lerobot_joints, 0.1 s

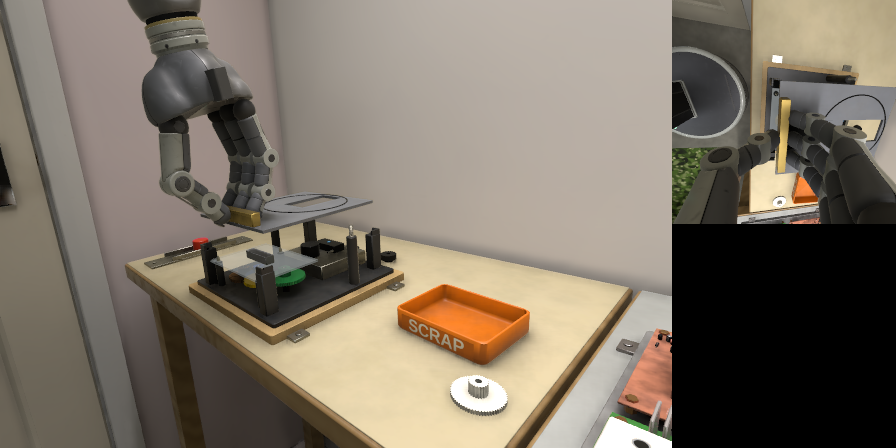R joints -16 -6 -14 130 -19 54 2, 455 3 940, 18 -3 -98, 97 -17 18, 6, tips 0 -17 175, 30 13 178, 0 13 178, -30 12 178. Torso joints 625. Camera 138 -383 1028, 79 56 -25, 57 -82 -7
{"j1.pos": -16.3, "j2.pos": -6.0, "j3.pos": -13.6, "j4.pos": 130.0, "j5.pos": -19.2, "j6.pos": 53.6, "j7.pos": 1.6, "grip.pos": 4, "thumb_x.pos": 0.0, "thumb_y.pos": -16.6, "thumb_z.pos": 175.2, "index_x.pos": 30.3, "index_y.pos": 13.2, "index_z.pos": 177.7, "middle_x.pos": 0.0, "middle_y.pos": 12.7, "middle_z.pos": 178.1, "ring_x.pos": -30.3, "ring_y.pos": 12.4, "ring_z.pos": 178.5, "t1.pos": 625.0}

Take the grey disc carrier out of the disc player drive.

{"j1.pos": -17.0, "j2.pos": -3.5, "j3.pos": -14.5, "j4.pos": 124.1, "j5.pos": -17.4, "j6.pos": 57.4, "j7.pos": -9.7, "grip.pos": 0, "thumb_x.pos": 0.0, "thumb_y.pos": 5.4, "thumb_z.pos": 164.9, "index_x.pos": 30.3, "index_y.pos": 1.7, "index_z.pos": 173.4, "middle_x.pos": 0.0, "middle_y.pos": -0.3, "middle_z.pos": 173.1, "ring_x.pos": -30.3, "ring_y.pos": -1.6, "ring_z.pos": 172.6, "t1.pos": 625.0}
